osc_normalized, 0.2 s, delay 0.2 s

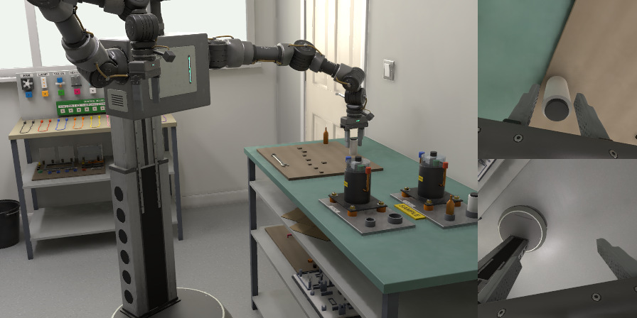R 389 -301 392, 0 0 -100, 50 -87 0, 110. L 402 742 58, -1 0 -100, -37 -93 1, 51. Base. Camera 1664 -1225 666, -68 68 -28, 72 70 -3

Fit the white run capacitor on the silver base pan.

[0.000, 0.000, 0.000, 0.000, 0.000, 0.000, -1.00, 0.000, 0.000, 0.000, 0.000, 0.000, 0.000, 0.47, 0.000, 0.000, 0.000]
